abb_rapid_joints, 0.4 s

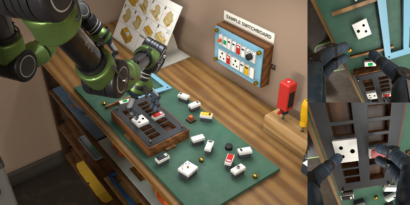R joints -36 27 52 21 -107 37, 463 98 100, 9 1 -100, 100 0 9, 55, tips 0 -37 145, 12 36 147, -12 36 147. L joints 31 -2 102 32 -75 126, 460 386 167, 0 0 -100, 93 -36 0, 33, tips 0 26 146, 12 -24 147, -12 -25 147. Torso joints 845. Base. Camera -122 -948 1006, 41 69 -59, 84 -55 -6
T_ROB_R: MoveAbsJ [-36.2,27.1,52.2,20.9,-107.0,37.1], vmax, fine, tool0;
T_ROB_R: g_MoveTo 55.4;
T_ROB_R: Set_thumb [0.0,-36.8,145.0];
T_ROB_R: Set_index [11.5,35.7,146.6];
T_ROB_R: Set_middle [-11.5,35.6,146.6];
T_ROB_L: MoveAbsJ [31.3,-2.5,102.2,31.9,-75.2,125.7], vmax, fine, tool0;
T_ROB_L: g_MoveTo 33.3;
T_ROB_L: Set_thumb [0.0,25.9,145.9];
T_ROB_L: Set_index [11.5,-24.4,146.9];
T_ROB_L: Set_middle [-11.5,-24.7,147.0];
Set_torso [845.1];
Set_base [0.0,0.0,0.0];

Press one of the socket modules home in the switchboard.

T_ROB_R: MoveAbsJ [-36.0,29.7,44.8,18.6,-100.6,35.0], vmax, fine, tool0;
T_ROB_R: g_MoveTo 56.3;
T_ROB_R: Set_thumb [0.0,-37.2,145.0];
T_ROB_R: Set_index [11.5,35.8,146.7];
T_ROB_R: Set_middle [-11.5,35.7,146.6];
T_ROB_L: g_MoveTo 33.0;
T_ROB_L: Set_thumb [0.0,26.3,146.2];
T_ROB_L: Set_index [11.5,-24.3,146.9];
T_ROB_L: Set_middle [-11.5,-24.6,147.0];
Set_base [0.0,0.1,0.0];
